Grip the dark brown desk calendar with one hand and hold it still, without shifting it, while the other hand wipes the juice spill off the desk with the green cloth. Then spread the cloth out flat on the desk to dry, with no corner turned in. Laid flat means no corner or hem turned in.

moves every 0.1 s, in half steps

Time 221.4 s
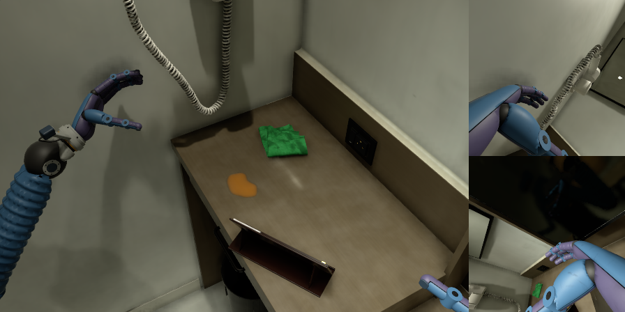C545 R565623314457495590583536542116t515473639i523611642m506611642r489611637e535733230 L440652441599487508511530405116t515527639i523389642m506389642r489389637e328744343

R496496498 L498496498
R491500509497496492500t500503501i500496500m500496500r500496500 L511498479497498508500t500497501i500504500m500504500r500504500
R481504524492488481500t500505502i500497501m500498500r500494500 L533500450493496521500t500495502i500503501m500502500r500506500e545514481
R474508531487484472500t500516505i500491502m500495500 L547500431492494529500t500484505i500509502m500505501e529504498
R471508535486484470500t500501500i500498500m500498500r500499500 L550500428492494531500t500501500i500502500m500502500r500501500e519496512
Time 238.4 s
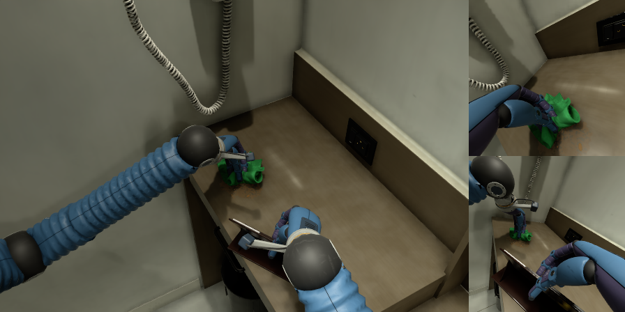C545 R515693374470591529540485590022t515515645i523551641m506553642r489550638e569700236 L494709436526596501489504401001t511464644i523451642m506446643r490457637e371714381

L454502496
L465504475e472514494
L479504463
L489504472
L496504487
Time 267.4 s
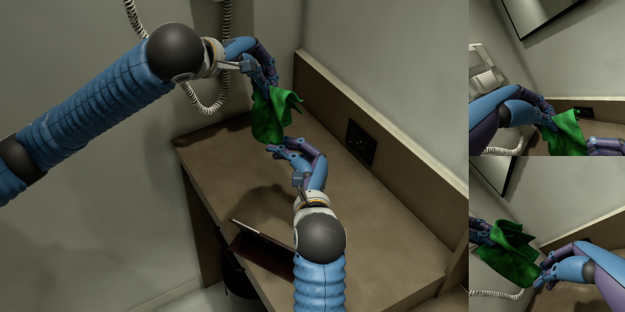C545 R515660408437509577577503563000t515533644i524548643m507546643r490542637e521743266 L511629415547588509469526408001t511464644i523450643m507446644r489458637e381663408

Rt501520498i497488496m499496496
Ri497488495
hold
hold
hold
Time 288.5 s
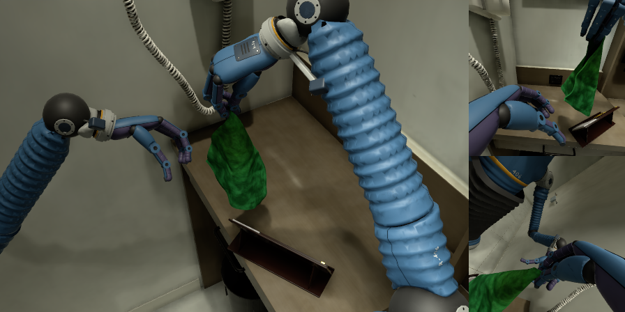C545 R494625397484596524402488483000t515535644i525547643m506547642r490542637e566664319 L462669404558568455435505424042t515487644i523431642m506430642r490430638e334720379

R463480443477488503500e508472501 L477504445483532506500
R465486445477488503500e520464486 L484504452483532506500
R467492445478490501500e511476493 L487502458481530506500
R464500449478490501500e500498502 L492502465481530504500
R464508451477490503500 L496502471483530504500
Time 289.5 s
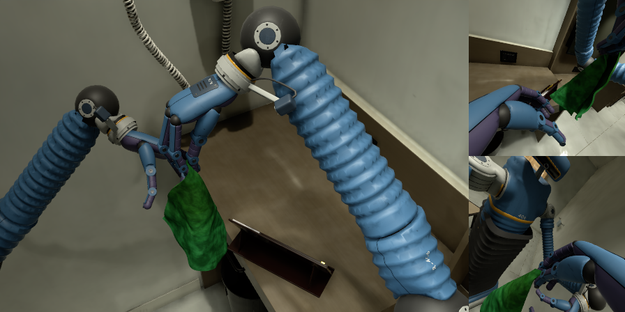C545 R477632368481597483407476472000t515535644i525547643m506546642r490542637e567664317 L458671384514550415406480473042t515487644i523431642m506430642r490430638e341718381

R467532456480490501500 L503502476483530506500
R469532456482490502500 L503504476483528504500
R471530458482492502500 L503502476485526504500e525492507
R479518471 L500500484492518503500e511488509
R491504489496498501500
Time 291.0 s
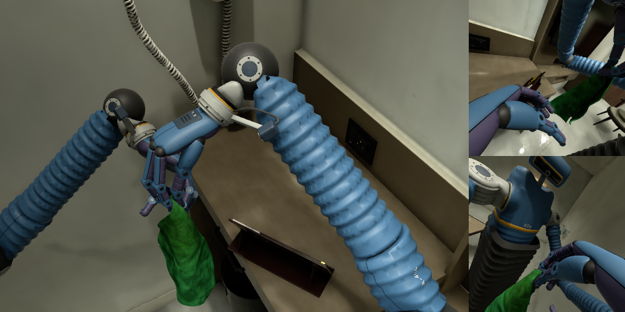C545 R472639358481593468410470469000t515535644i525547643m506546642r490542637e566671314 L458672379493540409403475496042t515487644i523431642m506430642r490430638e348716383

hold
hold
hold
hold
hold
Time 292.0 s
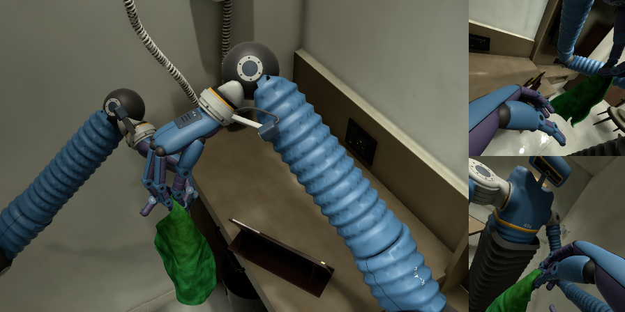C545 R472639358481593468410470469000t515535644i525547643m506546642r490542637e566671315 L458672379493540409403475496042t515487644i523431642m506430642r490430638e348716383

hold
hold
hold
hold
hold
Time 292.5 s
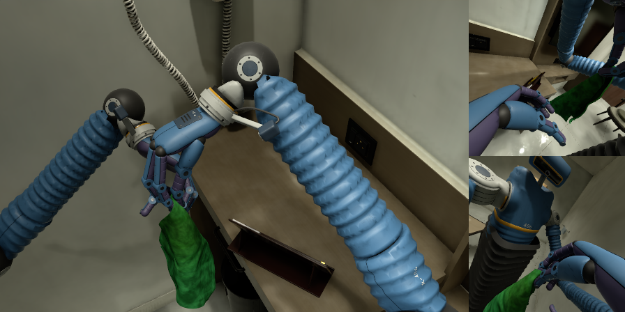C545 R472639358481593468410470469000t515535644i525547643m506546642r490542637e566671315 L458672379493540409403475496042t515487644i523431642m506430642r490430638e348716383

hold
hold
hold
hold
hold
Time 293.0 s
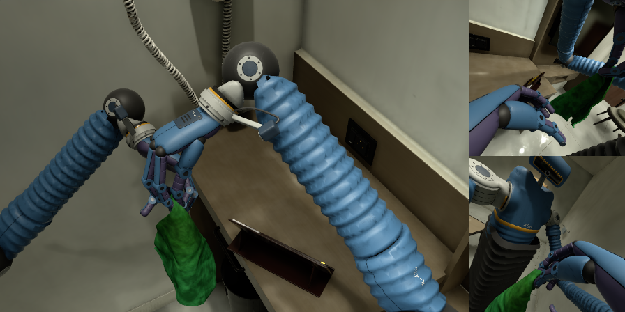C545 R472639358481593468410470469000t515535644i525547643m506546642r490542637e566671315 L458672379493540409403475496042t515487644i523431642m506430642r490430638e348716383

hold
hold
hold
hold
hold
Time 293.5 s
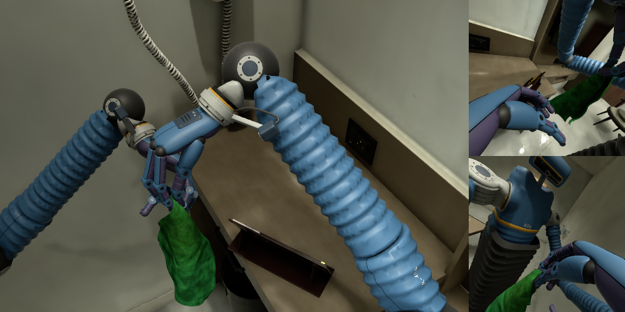C545 R472639358481593468410470469000t515535644i525547643m506546642r490542637e566671315 L458672379493540409403475496042t515487644i523431642m506430642r490430638e348716383

hold
hold
hold
hold
hold
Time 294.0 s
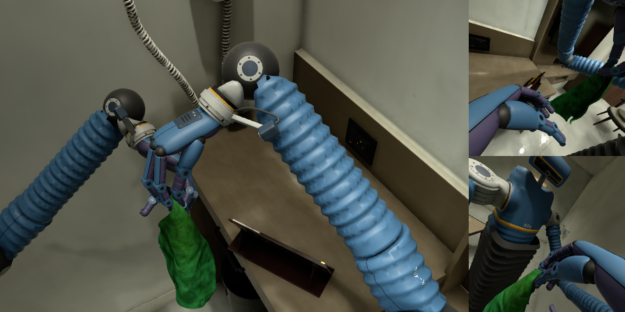C545 R472639358481593468410470469000t515535644i525547643m506546642r490542637e566671315 L458672379493540409403475496042t515487644i523431642m506430642r490430638e348716383

hold
hold
hold
hold
hold
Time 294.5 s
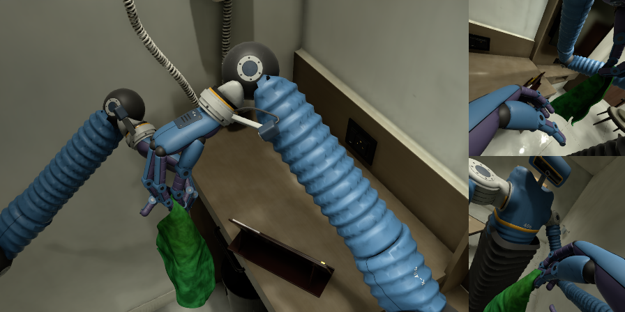C545 R472639358481593468410470469000t515535644i525547643m506546642r490542637e566671315 L458672379493540409403475496042t515487644i523431642m506430642r490430638e348716383

hold
hold
hold
hold
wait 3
L499498490t500499500
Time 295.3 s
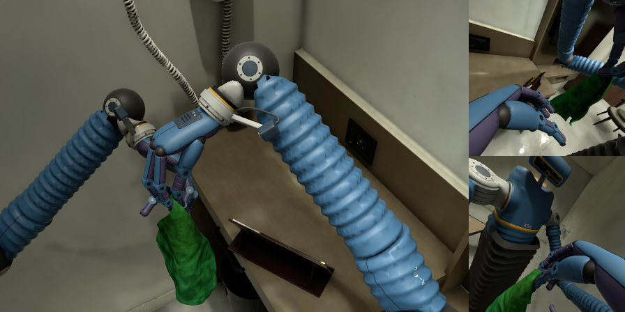C545 R472639358481593468410470469000t515535644i525547643m506546642r490542637e566671315 L458672379493540409403475496042t515487644i523431642m506430642r490430638e348716383

L501498480t500498500i500501500m500501500r500501500
L501498476t500495501i500502500
L499498476t500499500i500501500m500501500r500501500
L499500478
L501500478t500501499i500501500m500501500r500501500
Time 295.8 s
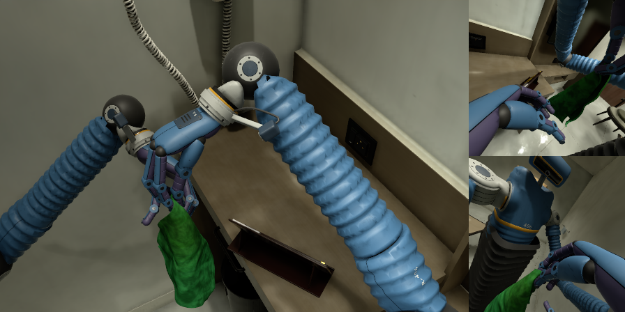C545 R472639358481593468410470469000t515535644i525547643m506546642r490542637e566671314 L458672374493540409403475496037t515484645i523432642m506432642r490431638e348718381

L501500476t500496501i500502500
L501500476t500499500i500501500m500501500r500501500
L499498478m500501500
L499498476
L500502472
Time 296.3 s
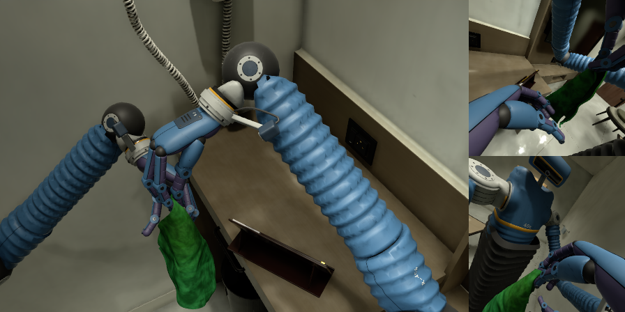C545 R472639358481593468410470469000t515535644i525547643m506546642r490542637e566671315 L459673368493540409403475496035t515484644i523433642m506433642r490432637e348720379

L498508469
L496510465
L494510465
L495506479
L497500492
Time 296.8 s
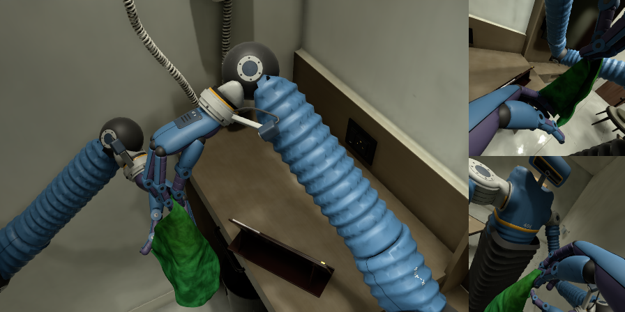C545 R472639358481593468410470469000t515535644i525547643m506546642r490542637e566671315 L459676360493540409403475496035t515484644i523433642m506433642r490432637e346723376

hold
Lt500496500i500503500m500503500r500504500
Lt500495500i500505500m500505500r500505500
Lt500495500m500505500r500505500
Lt500495500i500505500m500505500r500505500
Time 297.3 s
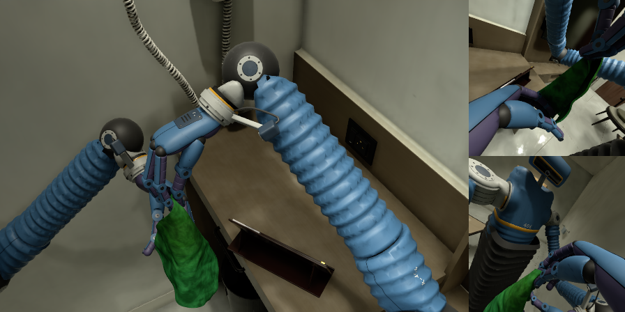C545 R472639358481593468410470469000t515535644i525547643m506546642r490542637e566671315 L459676360493540409403475496026t515479644i523438642m506438642r490437637e346723376

Lt500495500i500505500m500505500r500505500
Lt500495500i500505500m500505500r500505500
Lt500495500i500505500m500505500r500505500
Lt500496500i500505500m500505500r500505500
Lt500496499i500505500m500505500r500505500
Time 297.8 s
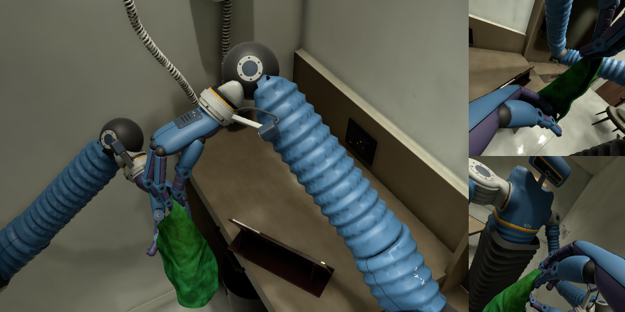C545 R472639358481593468410470469000t515535644i525547643m506546642r490542637e566671315 L459676360493540409403475496011t515472644i523445642m506446642r490445638e346723376

Lt500496499i500505500m500505500r500505500
Lt500496499i500505500m500505500r500505500
Lt500495499i500505500m500505500r500505500
Lt500495499i500505500m500505500r500505500
Lt500499500i500507499m500505500r500505500
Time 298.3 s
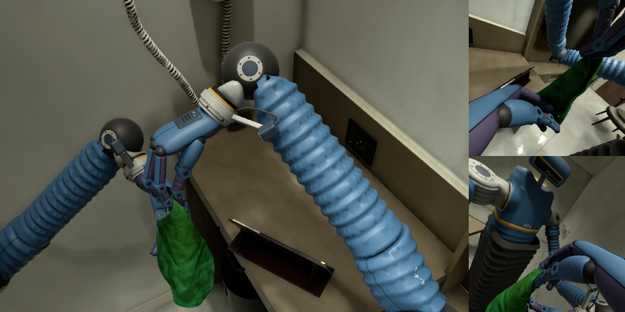C545 R472639358481593468410470469000t515535644i525547643m506546642r490542637e566671315 L459676360493540409403475496000t515466644i524451643m506452643r490453638e346723376

Li499503499m500506499r500505500
Lt500496500i498504498m500502499
Lt500488499i498507496m500502497
Lt501481498i498510495m500504497
Lt501481498i497511495m500505497
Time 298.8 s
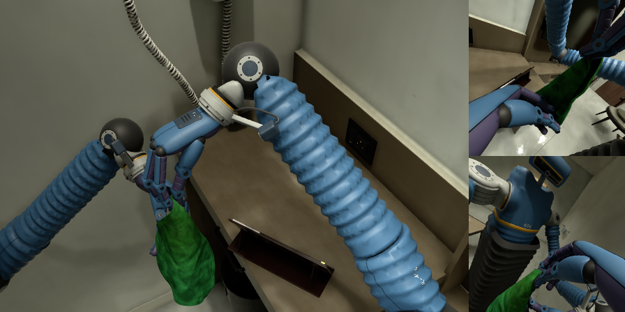C545 R472639358481593468410470469000t515535644i525547643m506546642r490542637e566671315 L459676360493540409403475496000t515466644i524452643m506453643r490458638e346723376

hold
hold
Lt501482498
Li498511495
hold
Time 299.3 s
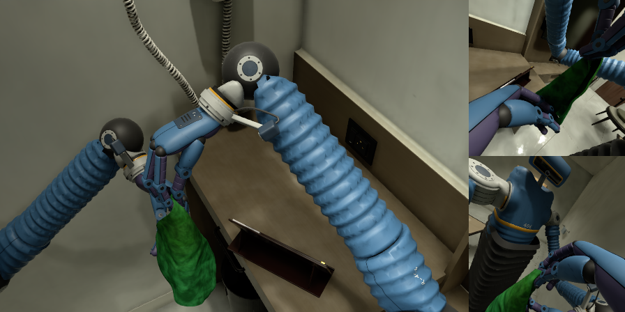C545 R472639358481593468410470469000t515535644i525547643m506546642r490542637e566671315 L459676360493540409403475496000t515466644i524452643m506453643r490458638e346723376

hold
hold
hold
hold
hold
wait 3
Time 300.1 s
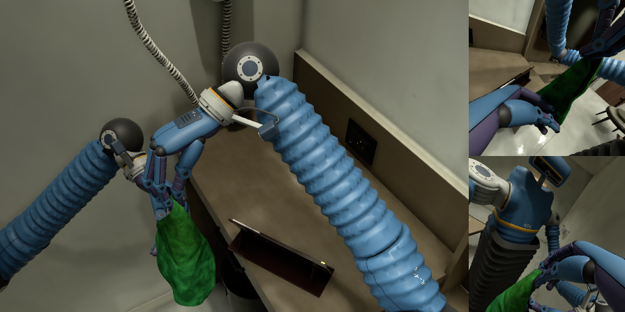C545 R472639358481593468410470469000t515535644i525547643m506546642r490542637e566671315 L459676360493540409403475496000t515466644i524452643m507453643r490458638e346723376

hold
hold
hold
R498494500500514498500 L489488511510494499500
R498492500502528498500 L479478522520490499500
R498490500502536500500 L474472527525488497500
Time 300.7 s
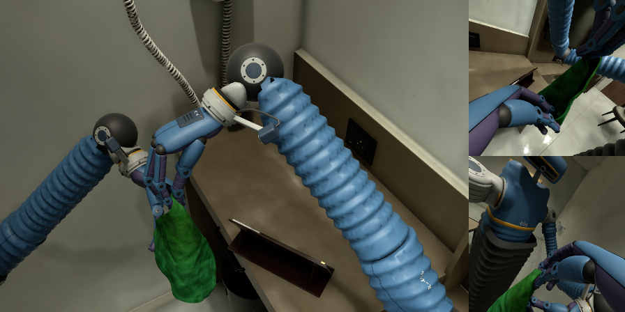C545 R472639359479593469407471475000t515535644i525547643m506546642r490542637e568670311 L458675362496544410404475492000t515466644i524452643m507453643r490458638e344721379

R498492502502536500500e530490453 L474474527527486497500
R499494506502536500500 L474474531531484498500
R499496508504534501500 L475472535533484498500
R501498508504534501500 L477470537534484498500
R501500508502532500500 L480470534533484498500
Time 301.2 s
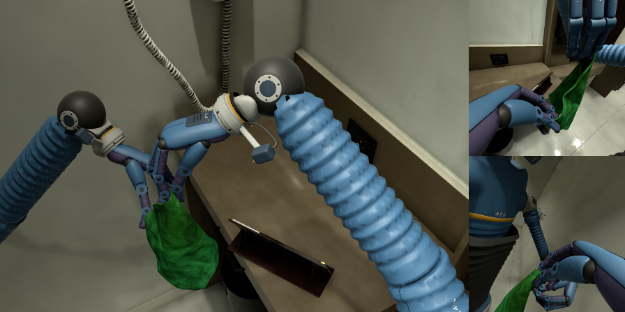C545 R472638361470594481405471509000t515535644i525547643m506547642r490542637e575667300 L452669373509569428406483471000t515466644i524452643m507453643r490458638e335712387

R499500504502522500500 L485480520520490499500
hold
L496498501
hold
hold
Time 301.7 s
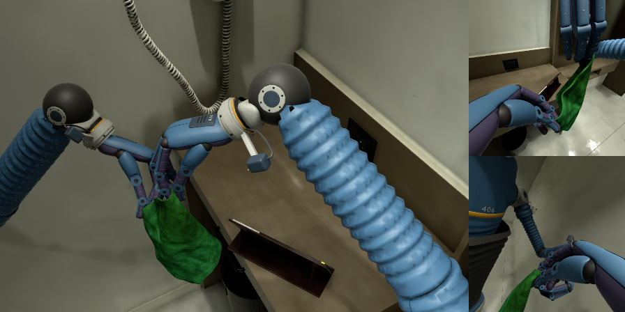C545 R472639362468594485406471518000t515535644i525547643m506547642r490542637e577667296 L451667376513575435407486465000t515466644i524452643m507453643r490458638e333709389

Lt501482498
R496496498
R496496498 L498496498
hold
hold
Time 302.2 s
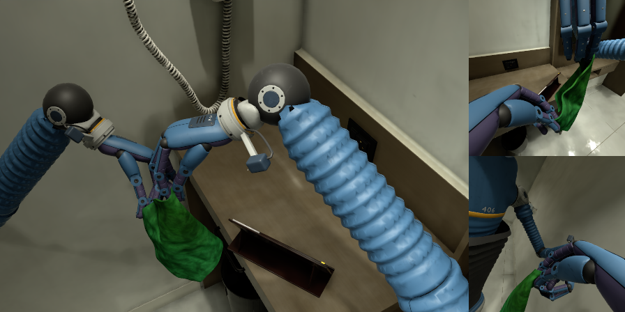C545 R472639362468594485406471517000t515535644i525547643m506547642r490542637e577667296 L451667376513575435407486465000t515466644i524452643m507453643r490458638e333708389

Le507508493
Le525524481
Le546540470
R496498498 Le559548461
Le566546458
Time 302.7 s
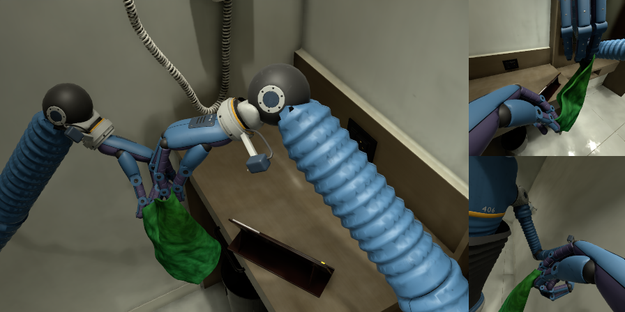C545 R472639362468594485406471517000t515535644i525547643m506547642r490542637e577667296 L451667376513575435407486465000t515466644i524452643m507453643r490458638e341716384

Le568542456
Le568540456
Le570536457
Le572532455
Le572526455
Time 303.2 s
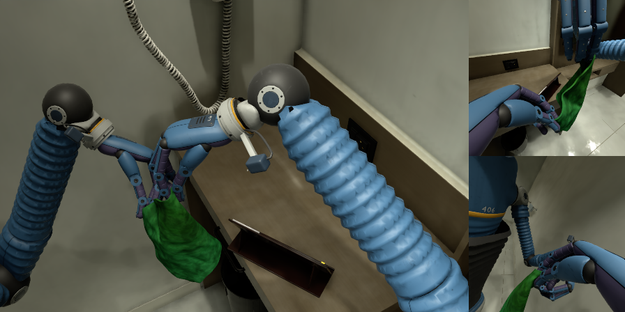C545 R472639362468594485406471517000t515535644i525547643m506547642r490542637e577667296 L451667376513575435407486465000t515466644i524452643m507453643r490458638e360726372

Le557518463
hold
hold
hold
R497500506500514498500 L490484515516492498500e456478541
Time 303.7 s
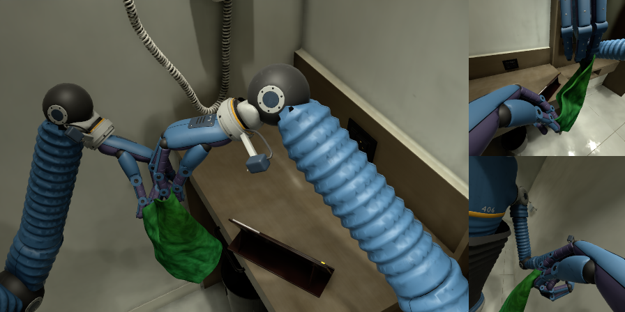C545 R472639362468594485406471517000t515535644i525547643m506547642r490542637e577667296 L451667376513575435407486465000t515466644i524452643m507453643r490458638e367728367

R500502512502530498500 L484472532531484498500e410452577
R500504516502536500500 L479466540537482497500e390434589
R498506516502534500500 L481468540535482496500e391426581
R500508518504534501500 L485470540535482496500e396422571
R499508520504536499500 L489470541535482496500e422432555
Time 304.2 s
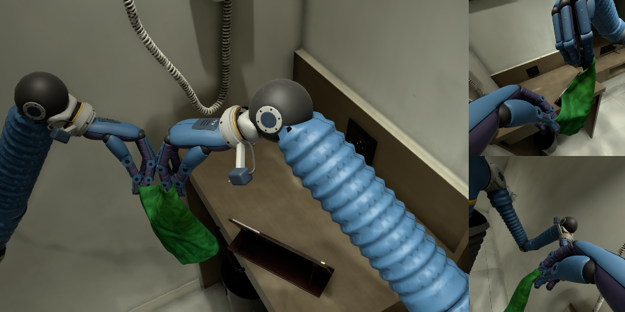C545 R472641367466594496415471544000t514535644i525547643m506547642r490542637e581664288 L448661388522590463414501449000t515466644i524452643m507453643r490458638e341711388

R499510522504536499500 L491470539535482496500
R501510524502536500500 L493472539533482496500
R501510526502536500500 L495472538533484496500
R499510526504534501500 L497474538531486498500
R498510528504534499500 L499478538529486498500m499506497
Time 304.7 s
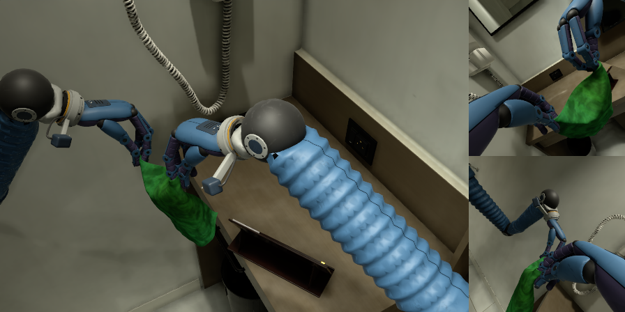C545 R473645375467594509434470568000t514535644i525547643m506547642r490542637e583662282 L447655400527596496422519440000t515465644i524452643m507453643r490458638e333701395

R500510528504536499500 L501480536527486497500
R502510529502536498500 L504482535525488497500
R502508531502536498500 L503478539523490497500
R493494493500486500500 L493506493492504501500
hold
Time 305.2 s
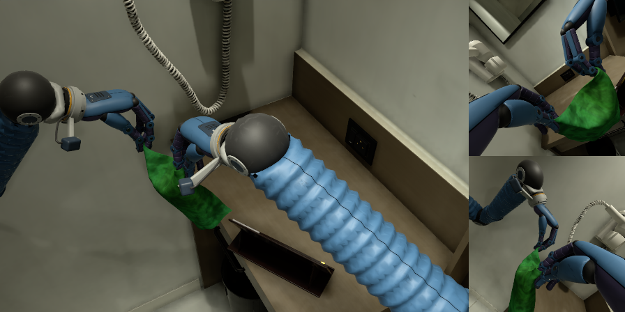C545 R474647381471594518453470583000t514535644i525547643m506547642r490542637e583661283 L448652406528596510426528438000t514465644i524452643m506453643r490458638e332699396

hold
L496498498
hold
R496496499 L496496499e517510494
Le528520489
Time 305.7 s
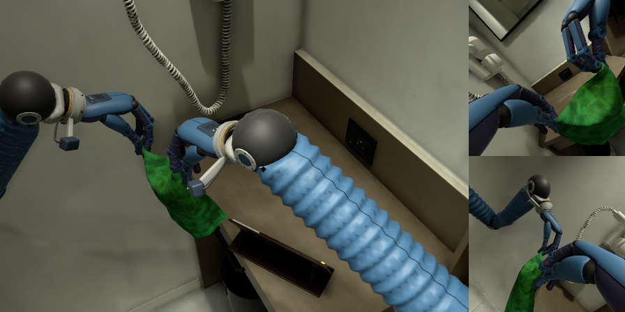C545 R473647379469594514443470577000t514535644i525547643m506547642r490542637e584661282 L447653405528596506426525438000t514465644i524452643m506453643r490458638e333700396

Le532524486
Le524520489
R499496496
hold
R496496499 L496498499
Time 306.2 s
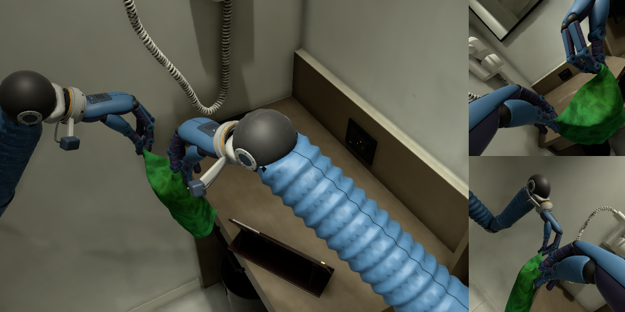C545 R473647378469594514443469577000t514535644i525547643m506547642r490542637e584661281 L448653405528596506426525438000t514465644i524452643m506453643r490458638e338703394

R496496499 L494498501
L496496498
hold
hold
hold
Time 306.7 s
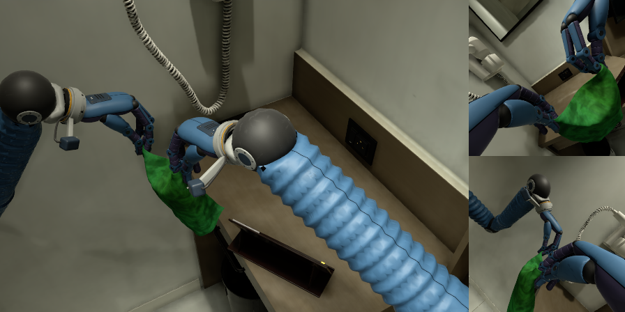C545 R473647379469594514443470577000t514535644i525547643m506547642r490542637e584661281 L448653405528596506426525438000t514465644i524452643m506453643r490458638e338703394

hold
hold
hold
hold
hold
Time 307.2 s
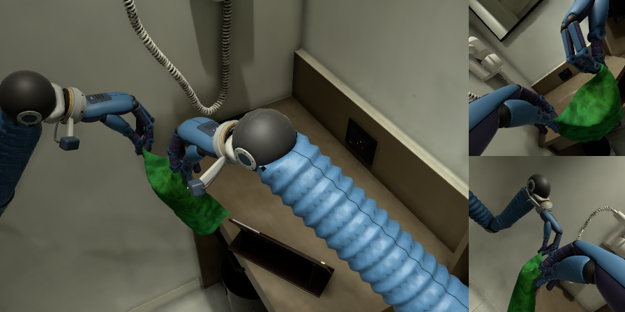C545 R473647379469594514443470577000t514535644i525547643m506547642r490542637e584661281 L448653405528596506426525438000t514465644i524452643m506453643r490458638e338703394

hold
hold
hold
hold
hold
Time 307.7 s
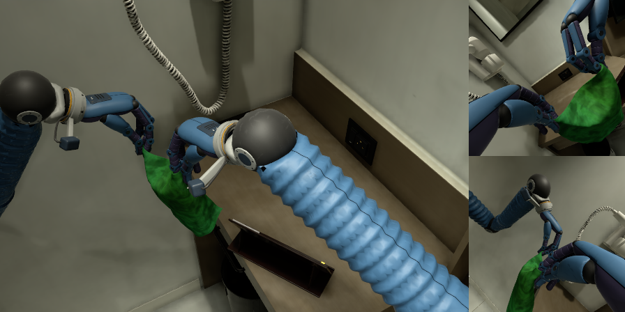C545 R473647379469594514443470577000t514535644i525547643m506547642r490542637e584661281 L448653405528596506426525438000t514465644i524452643m506453643r490458638e338703394

hold
hold
hold
hold
hold
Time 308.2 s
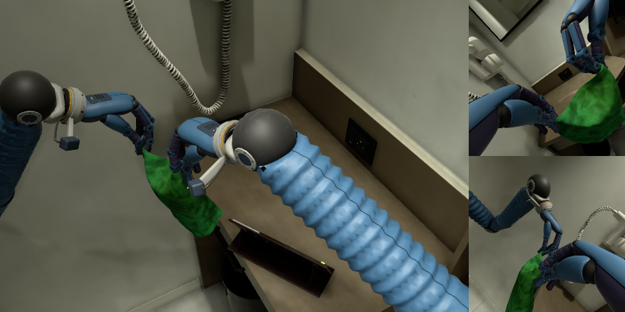C545 R473647379469594514443470577000t514535644i525547643m506547642r490542637e584661281 L448653405528596506426525438000t514465644i524452643m506453643r490458638e338703394

hold
hold
hold
hold
hold
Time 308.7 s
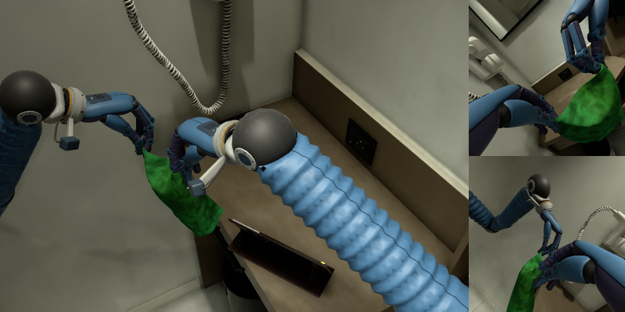C545 R473647379469594514443470577000t514535644i525547643m506547642r490542637e584661281 L448653405528596506426525438000t514465644i524452643m506453643r490458638e338703394

hold
hold
hold
hold
hold
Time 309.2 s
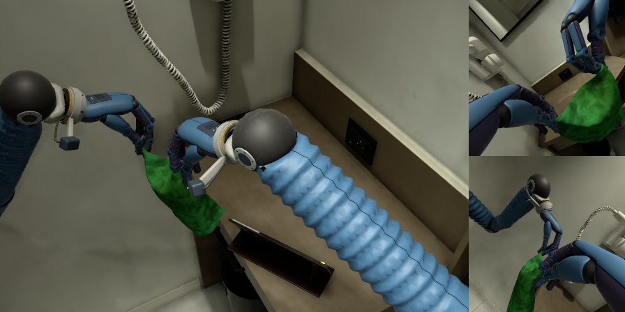C545 R473647379469594514443470577000t514535644i525547643m506547642r490542637e584661281 L448653405528596506426525438000t514465644i524452643m506453643r490458638e338703394

hold
hold
hold
hold
hold
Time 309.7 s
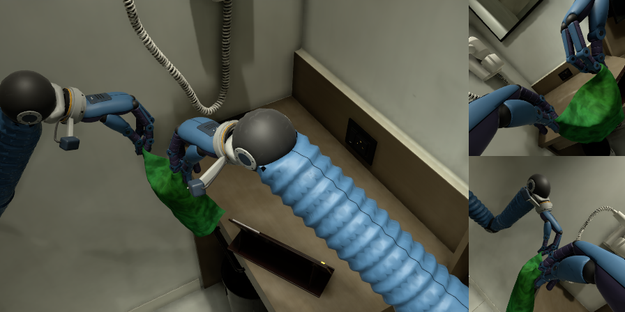C545 R473647379469594514443470577000t514535644i525547643m506547642r490542637e584661281 L448653405528596506426525438000t514465644i524452643m506453643r490458638e338703394

hold
hold
hold
hold
hold
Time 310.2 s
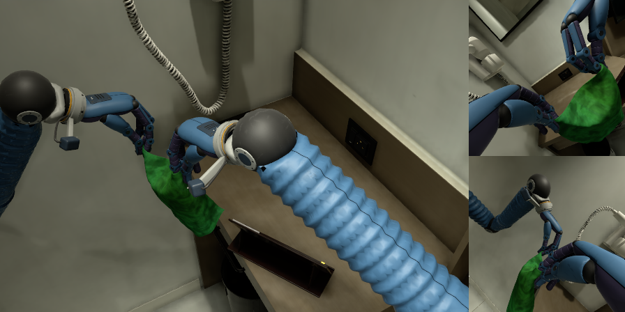C545 R473647379469594514443470577000t514535644i525547643m506547642r490542637e584661281 L448653405528596506426525438000t514465644i524452643m506453643r490458638e338703394

hold
hold
hold
hold
hold
hold
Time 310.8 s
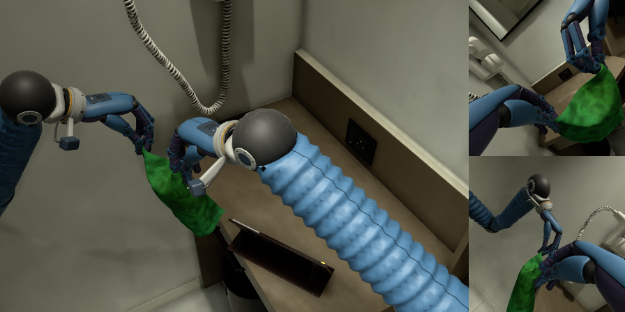C545 R473647379469594514443470577000t514535644i525547643m506547642r490542637e584661281 L448653405528596506426525438000t514465644i524452643m506453643r490458638e338703394

hold
Le528524483
Le556544469
Le568550460
Le570544460
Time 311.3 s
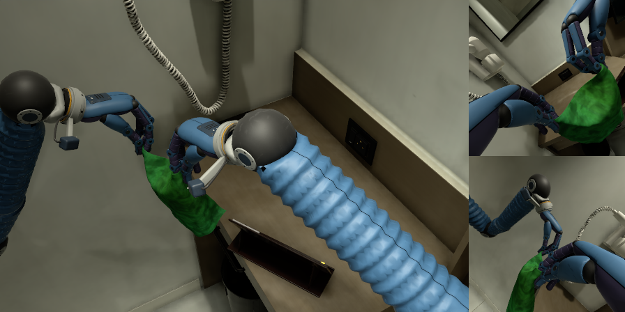C545 R473647379469594514443470577000t514535644i525547643m506547642r490542637e584661281 L448653405528596506426525438000t514465644i524452643m506453643r490458638e347710389

L498496500e570540458
Le572538457
Le572534457
Le572530457
Le572526457
